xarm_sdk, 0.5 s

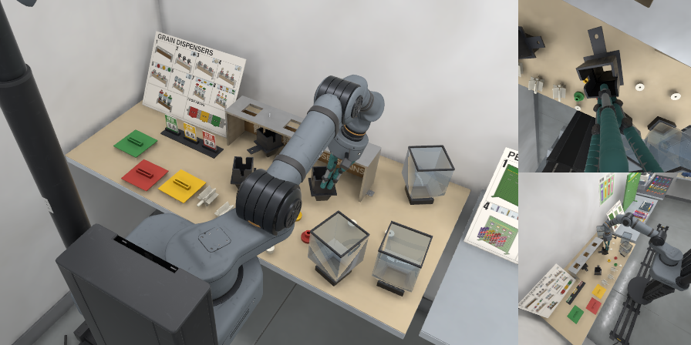R 636 -15 135, -15 22 -96, 88 -41 -23, 9. Base. Camera -346 -377 1164, 62 38 -69, 52 -86 -1
arm.set_servo_cartesian([635.7, -14.9, 135.0, -166.7, -7.9, 63.3])
arm.set_gripper_position(58)
base.move(0.0, 0.0, 0.0)

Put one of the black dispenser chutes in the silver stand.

arm.set_servo_cartesian([596.9, 14.0, 210.6, -166.4, -7.8, 28.0])
arm.set_gripper_position(0)
base.move(0.0, -0.1, 0.0)
